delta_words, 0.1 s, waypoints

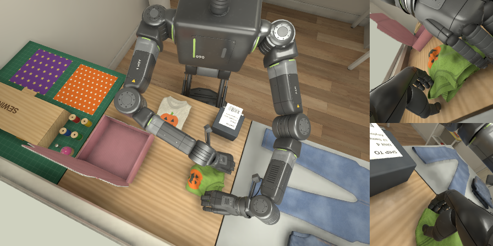R 148 761 114, -4 100 0, 99 3 -13, 40, tips 15 19 124, 21 74 125, 4 75 125, -13 75 121, -28 77 109. L 108 759 -44, -20 97 -16, 94 14 -32, 44, tips 15 -17 125, 21 -77 126, 4 -76 125, -13 -77 122, -27 -79 110. Base. Camera 779, -1 93 37, 100 1 0

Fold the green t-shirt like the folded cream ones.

R down 1 tipaway 0 open 1t500500500i500500500m500501500r500501500l500500500 L down 2 tipaway 0 open 1t500500500i500500500m500499500r500499500l500499500 B500500500
